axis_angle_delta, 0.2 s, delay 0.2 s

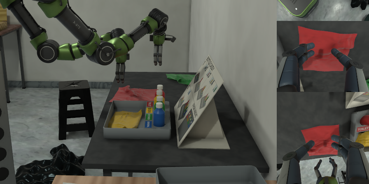R 704 -168 201, 0 0 -100, -71 -70 0, 44, tips 0 -31 146, 12 30 147, -12 30 146. L 568 -31 102, -1 0 -100, 71 70 0, 44, tips 0 31 146, 12 -30 147, -12 -30 147. Base. Camera -498 -1584 654, 57 76 -32, 80 -60 0

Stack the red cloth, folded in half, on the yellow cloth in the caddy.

right position: 0.0 0.1 0.0; gripper: 4.4; thumb: 0.0 0.0 0.0; index: 0.0 0.0 0.0; middle: 0.0 0.0 0.0
left position: 0.0 0.1 0.0; gripper: 4.4; thumb: 0.0 0.0 0.0; index: 0.0 0.0 0.0; middle: 0.0 0.0 0.0
base: 0.5 -2.9 5.7
